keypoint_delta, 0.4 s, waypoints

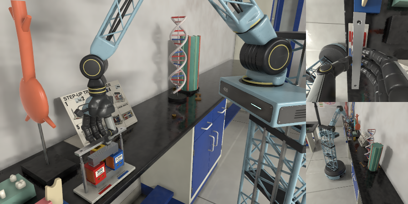R -199 398 712, 0 100 0, -82 0 57, 20, tips 0 -23 175, 30 20 178, 0 20 178, -30 20 178. Base. Camera 594, -1 34 94, 100 2 0

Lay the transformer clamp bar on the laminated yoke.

R498507500486501510510500493t500523490i500489496m500487496r500488496
